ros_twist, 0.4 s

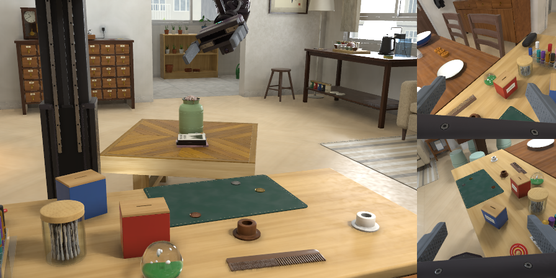R 363 -164 298, 9 90 -43, 97 -17 -16, 110. L 337 366 348, 83 -44 -34, -54 -77 -34, 110. Base. Camera 1325 196 419, -95 16 -26, 16 99 1

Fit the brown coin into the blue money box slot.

right_twist: {linear: {x: -0.001, y: 0.004, z: 0.000}, angular: {x: 0.00, y: 0.00, z: 0.00}}
right_gripper: {position: 0.110}
left_twist: {linear: {x: -0.001, y: 0.004, z: -0.001}, angular: {x: 0.00, y: 0.00, z: 0.00}}
left_gripper: {position: 0.110}
cmd_vel: {linear: {x: 0.019, y: -0.060}, angular: {z: -0.001}}
